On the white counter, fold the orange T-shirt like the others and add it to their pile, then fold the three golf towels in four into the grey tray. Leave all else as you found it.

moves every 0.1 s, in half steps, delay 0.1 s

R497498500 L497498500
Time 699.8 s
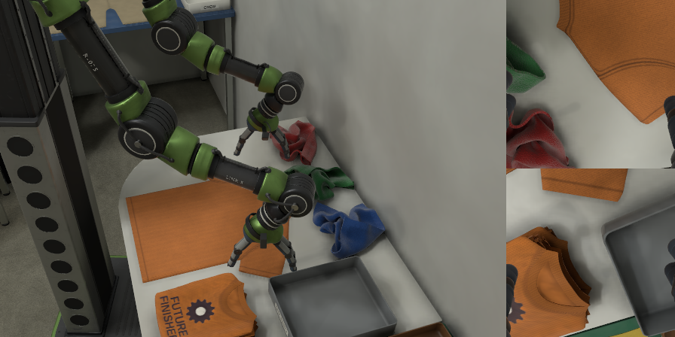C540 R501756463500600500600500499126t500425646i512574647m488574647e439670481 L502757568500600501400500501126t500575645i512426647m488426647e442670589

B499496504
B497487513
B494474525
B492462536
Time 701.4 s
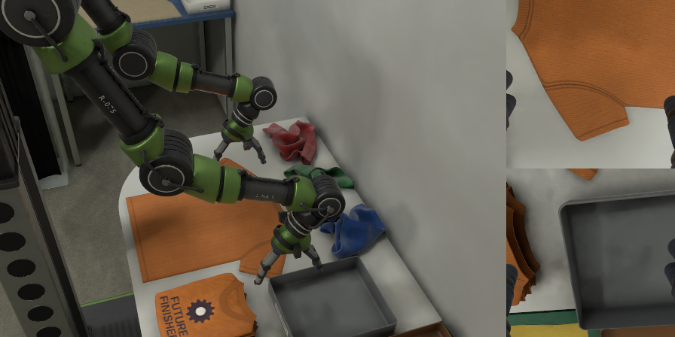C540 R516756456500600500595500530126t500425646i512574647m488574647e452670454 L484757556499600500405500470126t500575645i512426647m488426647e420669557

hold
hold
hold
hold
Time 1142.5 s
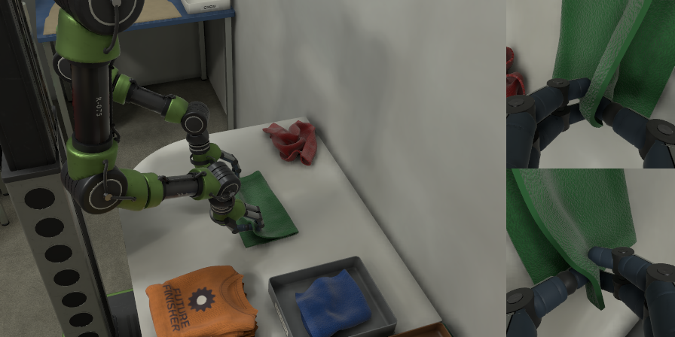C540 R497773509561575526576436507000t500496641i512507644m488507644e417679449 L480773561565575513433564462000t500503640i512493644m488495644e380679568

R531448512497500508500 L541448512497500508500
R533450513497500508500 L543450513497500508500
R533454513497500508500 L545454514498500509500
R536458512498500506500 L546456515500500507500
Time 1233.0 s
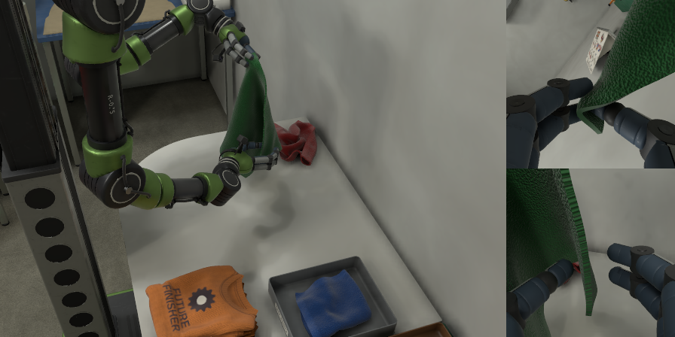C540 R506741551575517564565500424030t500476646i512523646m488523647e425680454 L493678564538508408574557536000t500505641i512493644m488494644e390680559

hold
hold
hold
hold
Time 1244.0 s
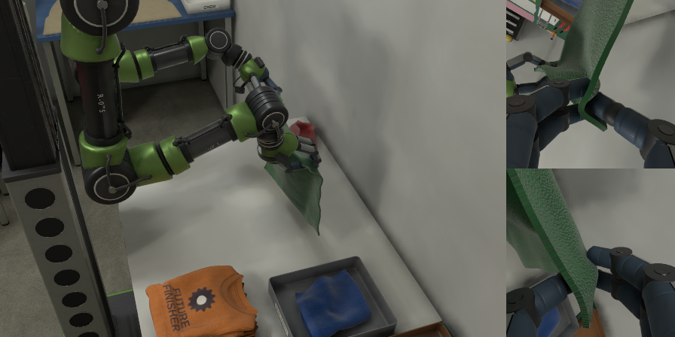C540 R529710501571564530566425503000t500495642i512506644m488505644e422680457 L510710563550537421571535561000t500505641i512493644m488494644e390680562

hold
hold
hold
hold
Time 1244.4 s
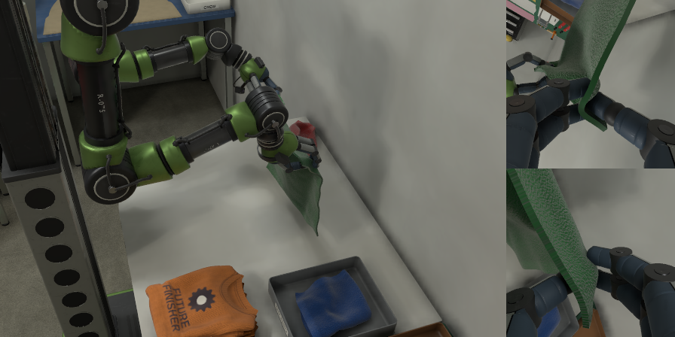C540 R529710501571564530566425503000t500495642i512506644m488505644e422680457 L510710563550537421571535561000t500505641i512493644m488494644e390680562

R498504499 L500502500
R500510500499500502500 L503504500
R502520501 L507510500502500501500
R503528502499500504500 L510516503500500503500
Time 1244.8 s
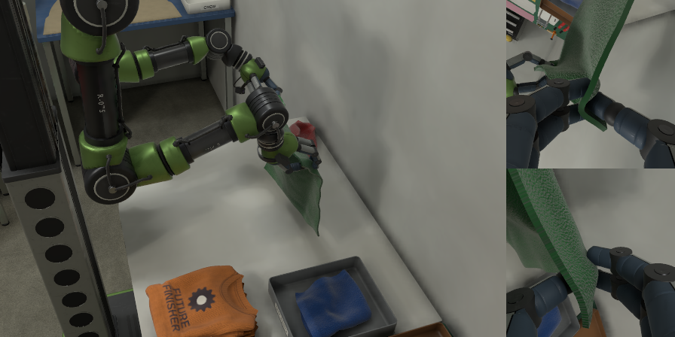C540 R529711501571564530567425503000t500495642i512506644m488505644e422680457 L510710563550537421571535561000t500505641i512493644m488494644e390680562

R503538502 L514524505
R503544502499500504500 L514528505500498503500
R502548501498500506500 L512532504500498503500
R502548501498500506500 L510532503500498503500
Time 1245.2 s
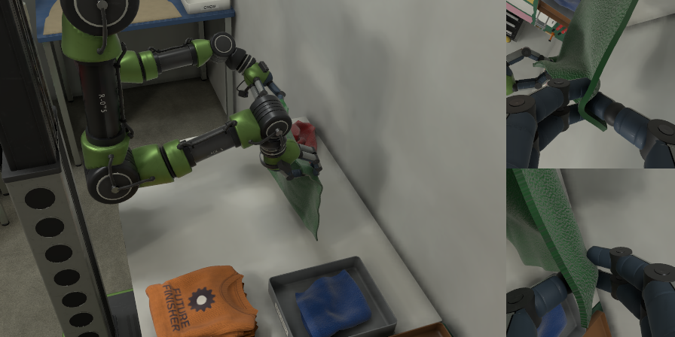C540 R530718501569566530568427504000t500495642i512506644m488505644e423680457 L513715564549538422570536562000t500505641i512493644m488494644e393680563

R500546500497498508500 L506532502499498504500
R496544499497498508500 L500534500501498506500
R490538497497500508500 L492532497
R485532493497500508500 L485530496502498504500
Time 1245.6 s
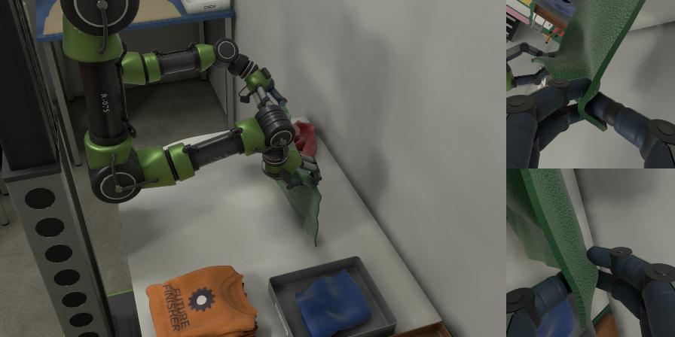C540 R530725501566570529571430505000t500495642i512506644m488505644e425680458 L514720564549539422569538562000t500505641i512493644m488494644e395681564

R480526493497500510500 L479528494502498504500
R478524493497500510500m500481490 L476526492501498506500
R473524492497500510500 L475524490501498506500
R472524491497500508500 L472522491501496506500
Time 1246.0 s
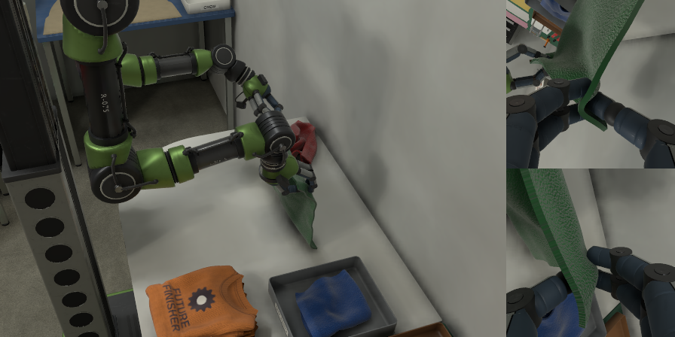C540 R527730501562573528575434506000t500495642i512506644m488505644e425680458 L511725564549541423567539563000t500505641i512493644m488494644e393680563

R470522490497500508500 L470522490501496506500
R470520490497498508500 L467522490501496506500
R469520488497498508500 L466522489
R469522488497500508500 L466522489501496506500
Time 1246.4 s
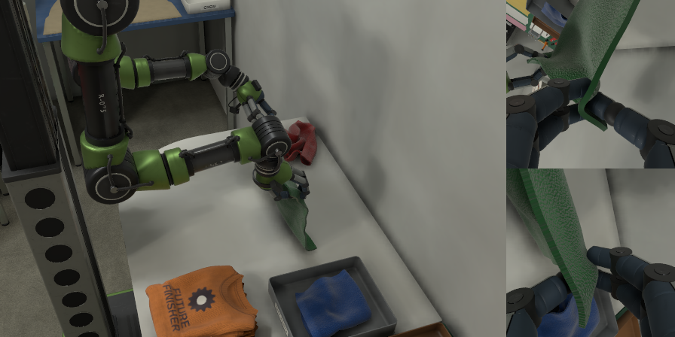C540 R523734499558577527578438508000t500495642i512506644m488505644e422680457 L506729562549543424564541565000t500505641i512493644m488494644e389680562

R467524490497500508500 L469524488501496506500
R469526491498500509500 L470524490500496507500
R469526491498500509500 L469526488500496507500
R470528490498500509500 L469528488500494507500
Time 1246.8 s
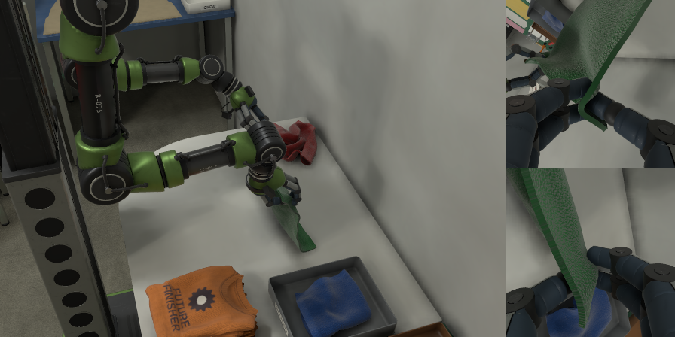C540 R518738498555580526581442508000t500495642i512506644m488505644e420680456 L501733561549544425562543566000t500505641i512493644m488494644e385680560

R470528490497500508500 L469530488500494507500
R470530490497498508500 L467530490
R470530490497498508500 L469530491498496506500
R469530488498500509500 L469530491500494507500
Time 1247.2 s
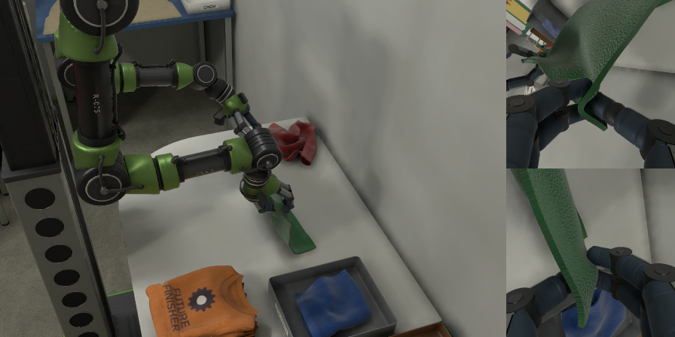C540 R513743496551582525583446510000t500495642i512506644m488505644e418680456 L496738559550546426558546568000t500505641i512493644m488494644e381679559

R470530490498500509500 L470530490500494507500
R470528490497500508500 L469530488500494507500
R472528491495500509500 L470528490500494507500
R472528491495500509500 L470528490500494507500
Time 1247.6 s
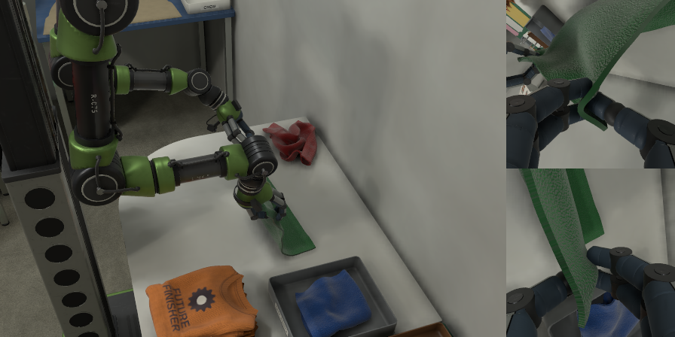C540 R508749494547585524586450510000t500495642i512506644m488505644e417679455 L491743557550547428554548569000t500505641i512493644m488494644e378678558

R472528491497500510500 L470528490500494507500
R472528491497498510500 L472528491500494507500
R472528491497498510500 L472528491500494507500
R472526491495500509500 L472528491500494507500
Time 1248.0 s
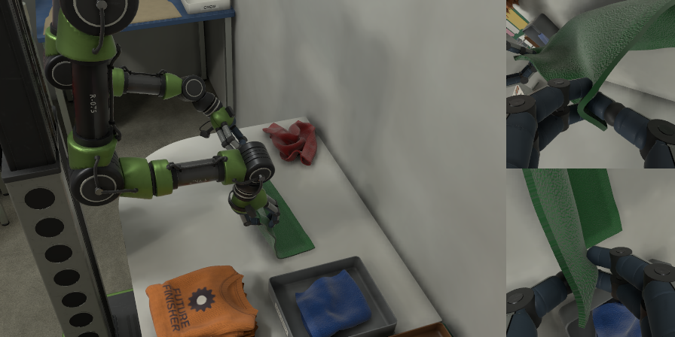C540 R504754493542588522589455512000t500495642i512506644m488505644e416679455 L487748556551549429549551571000t500505641i512493644m488494644e375677558

R472526491497500508500 L472526491500494507500
R472524491497500508500 L473524492500494507500
R476524492498500509500 L475522490498494506500
R479520491498500509500 L476522492498496506500
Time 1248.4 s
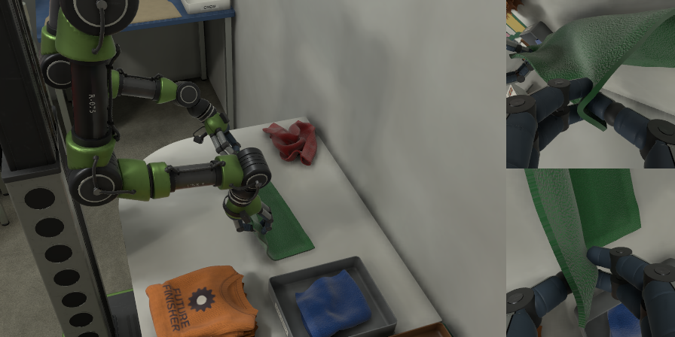C540 R499758492538590520590459513000t500495642i512506645m488505644e415679455 L482753555551551431545553572000t500505641i512494644m488494644e372677558

R482518494497500508500 L480520493499496504500
R484516495498500506500 L484516495499496504500
R488512496 L488510496
L491506498500498503500
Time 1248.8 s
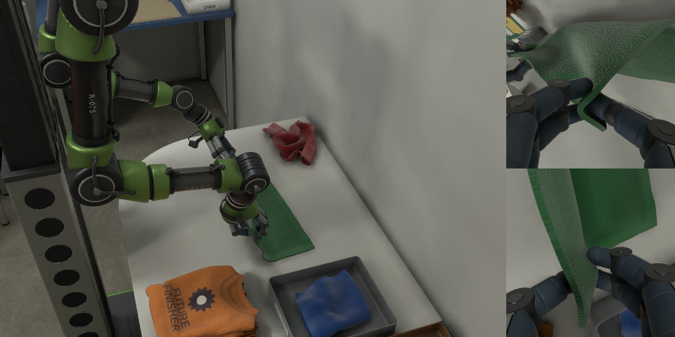C540 R496761491534592519592463513000t500495642i512506645m488505644e415679455 L479756554551552432541554573000t500505641i512494644m488494644e371676558

R494504498499500502500
L497502498
L498500499
hold
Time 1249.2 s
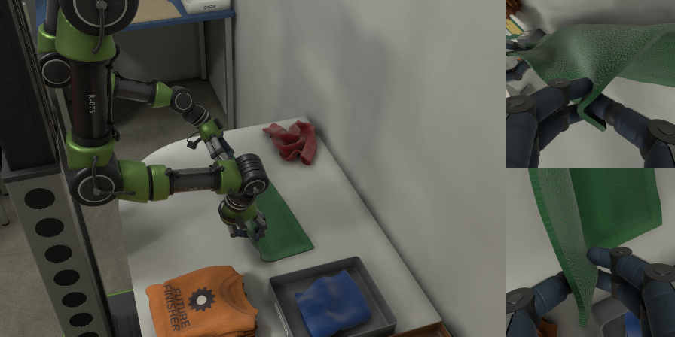C540 R495762490533592519592464513000t500495642i512506645m488505644e415679455 L479757553551553432541555573000t500505641i512494644m488494644e370676558

R500498500
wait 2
R503500500500498500500 L502500501499498502500
R509500502499498502500 L506500502499498504500
R516500505496496505500 L514502505495496509500
R525500507495494506500 L520504510495494514500
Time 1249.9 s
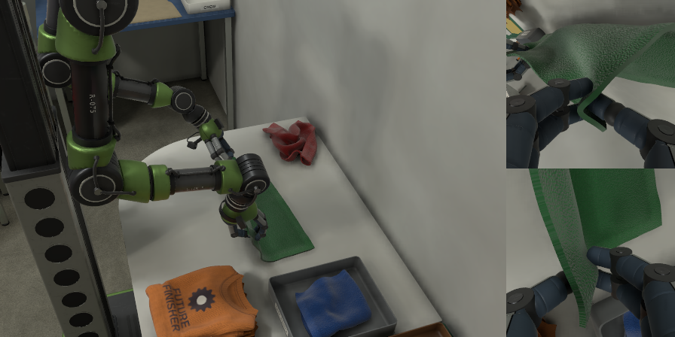C540 R496762490533592519592464514000t500495642i512506645m488505644e416679455 L479757553551553432540555573000t500505641i512494644m488494644e370676558

R533500510494492508500 L526506515492490517500
R537502511493492510500 L531510516493490520500
R541504512491490508500 L533510516491490521500
R541504512491490508500 L533512516492488524500
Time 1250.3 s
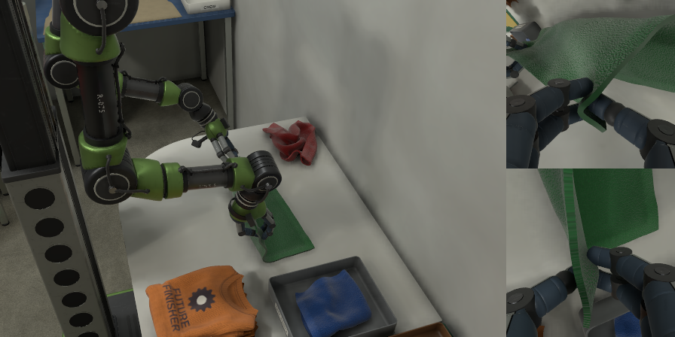C540 R500762491529594518593468517000t500495642i512506645m488505644e423680457 L482758555550554433533560573000t500505641i512494644m488494644e375678559

R540508513491490511500 L533516516492488524500
R539510515491490511500 L533518516492486524500
R537514514490490513500 L535522517492486527500
R537518514490490513500 L535524517492484527500
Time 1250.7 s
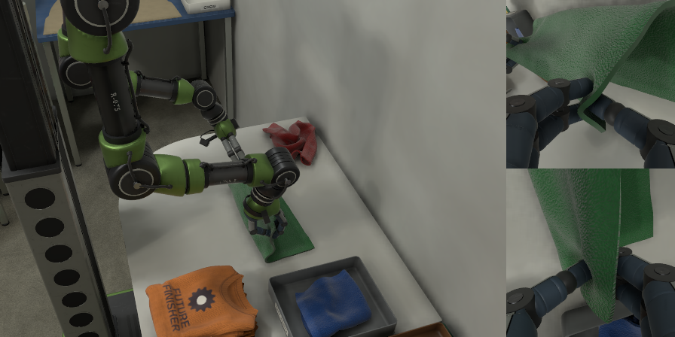C540 R507764494522597514594475525000t500495642i512506645m488505644e434681461 L489761558547558433518568571000t500505641i512494644m488494644e384679562

R536522515492490514500 L533526516492484527500
R536524515492490514500 L532530514493484525500
R535526514492490514500 L530532513493486525500
R533528513492492514500 L530534513493486522500
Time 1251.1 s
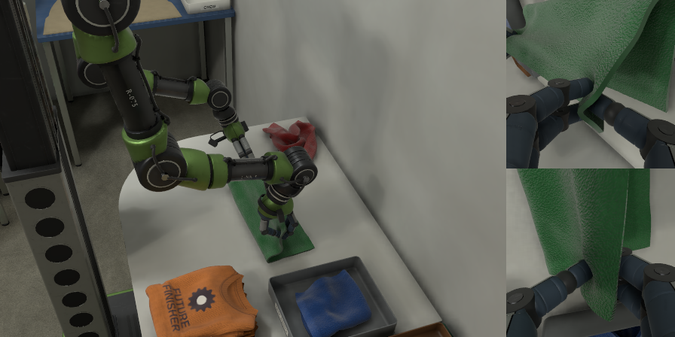C540 R513767496515598511594483531000t500495642i512506645m488505644e447679466 L494764560544561434503572569000t500505641i512494644m488494644e395681565

R531532512492494514500 L529536512493486522500
R530534510493494512500 L526538512494486521500
R528536509493494512500 L523538510495488519500
R524532508494494511500 L521536509495488516500
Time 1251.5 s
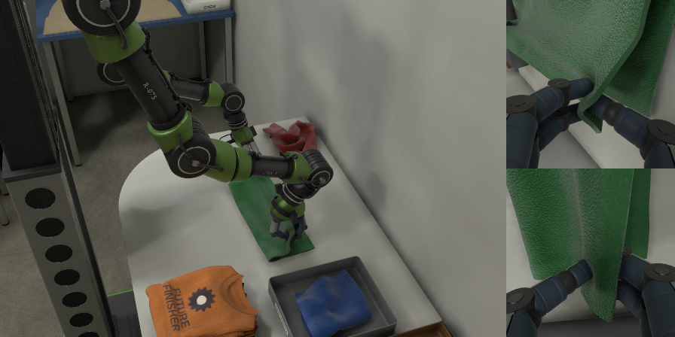C540 R519773498505600506593493536000t500495642i512506645m488505644e462675473 L500771563541564435486574565000t500505641i512494644m488494644e406680568

R516526505495496509500 L515528507496490515500
R508516503 L509520505
R502508501499498504500 L503510502
L500504500500498503500
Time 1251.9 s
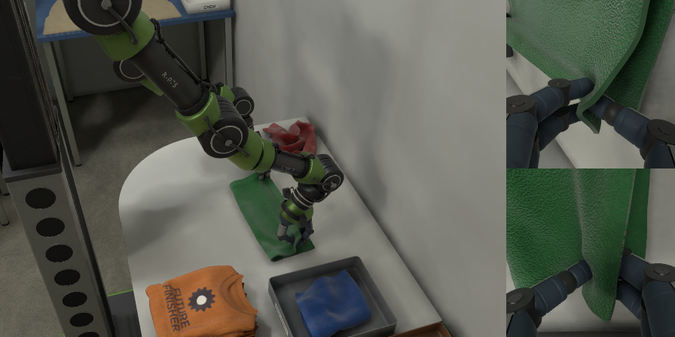C540 R523778499500600503592499538000t500495642i512506645m488505644e477667479 L503777564539566436476574562000t500504641i512494644m488494644e415679570

R498498499
hold
hold
hold
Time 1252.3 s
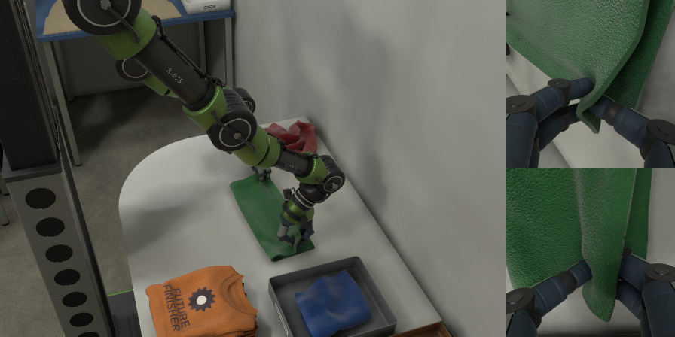C540 R523779499499600503592500539000t500495642i512506645m488505644e481665480 L503777564539567437474574562000t500504641i512494644m488494644e416679570

Rt500520488i500483491m500483491 Lt500483490i500515492m500514493
R498496499500500497500t500509495i500493496m500493496 L497500500498500499500t500484491i500514493m500513494
Rt500495502i500504501m500504501 Lt500490495i500509496m500508497
R498496499501500496500t500489504i500509502m500509502 L497498500t500502501i500499500m500498501
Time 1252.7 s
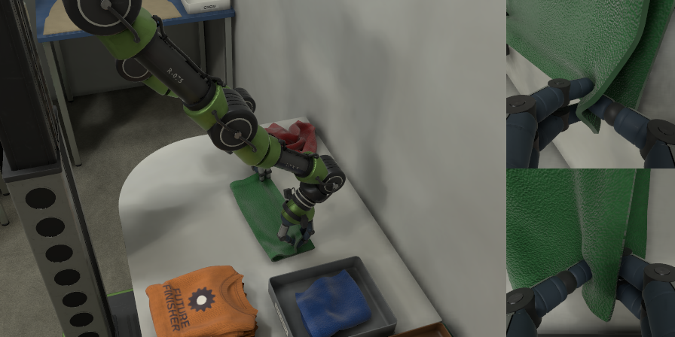C540 R523779500499600503592500539000t500495642i512506645m488505645e480665480 L503778564539567437474574562000t500505641i512494644m488494644e416679570

R500496500501500496500t500485504i500513502m500513502 Lt500511504i500492502m500492503
R500496500501500496500i500509501m500509501 L497496500t500513504i500490502m500490502
R504494501502500494500i500506500m500506500 Lt500514504i500489502m500489502
R506494502503502492500t500498500i500502500 L496496502t500506501i500494501m500494501
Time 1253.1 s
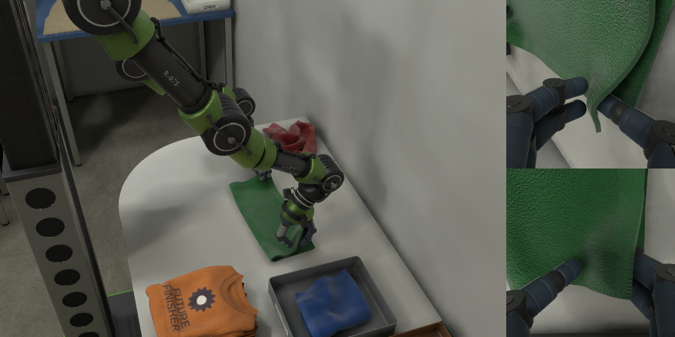C540 R524778500501600504592498539018t500482646i512517647m488517647e477667479 L503777564539566436475574562008t500513644i512488646m488488646e416679570

R509492505505502491500m500501500 L495496504t500503500i500496500m500496500
R514490505504502488500 L492496507i500499500
R520488507504504488500 L489494517
R524488508504504488500 L485492529
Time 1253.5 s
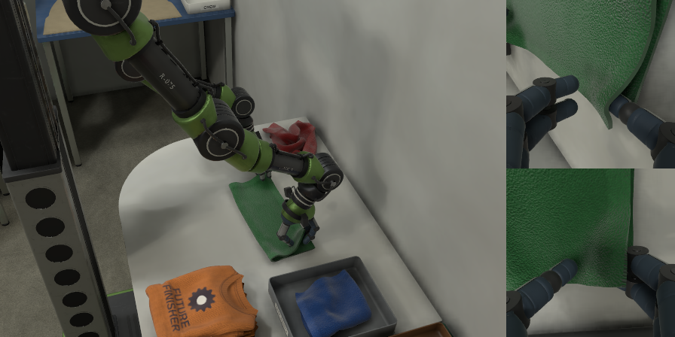C540 R526777500506600506592492538022t500480646i512519647m488519646e474669477 L503777565539566436474574562021t500520646i512481647m488481647e415679570

R527484511504504488500 L480490540
R527482511504504488500 L476488545
R524480511504504488500 L475486542
R523480510506506489500 L475484536
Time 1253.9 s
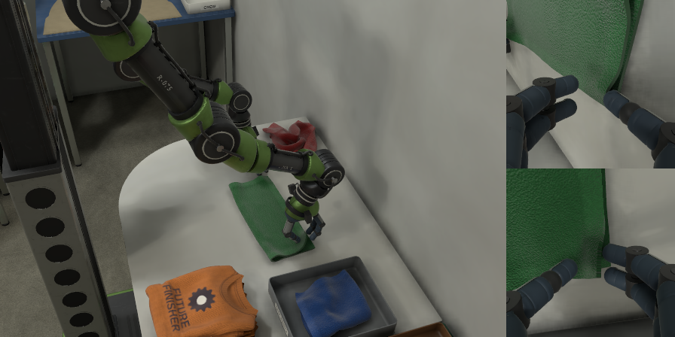C540 R530775502513599507592485535022t500480646i512519647m488519646e472670477 L500776570539566436475575562022t500520646i512481647m488481646e413679571

R520476510506508492500 L474480528
R519472512505512494500 L473474522
R516466515504514495500 L471466518
R515462517504514495500 L471462515
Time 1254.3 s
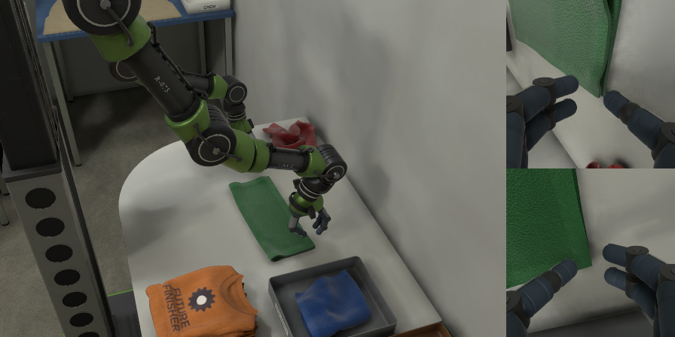C540 R534772504518598509593480531022t500480646i512519647m488519646e470671476 L496773576539566436475575562022t500520646i512481647m488481646e409680570

R512462517505514496500 L471460511
R510464513505512496500 L472462506
R505474509 L480472503
hold
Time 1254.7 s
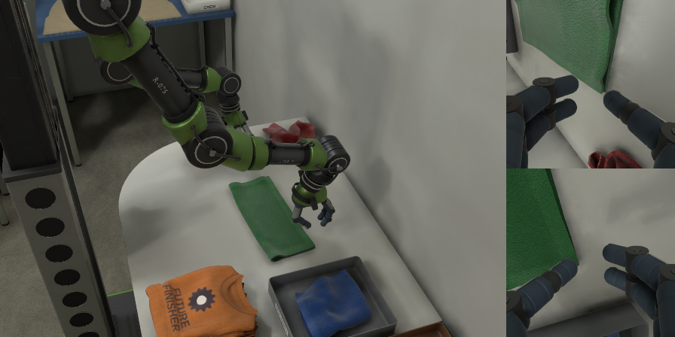C540 R536766506521597510594477524022t500480646i512519647m488519646e468672475 L492767578539566436474574562022t500520645i512481647m488481646e403681568

R502494501500502500500
hold
hold
hold
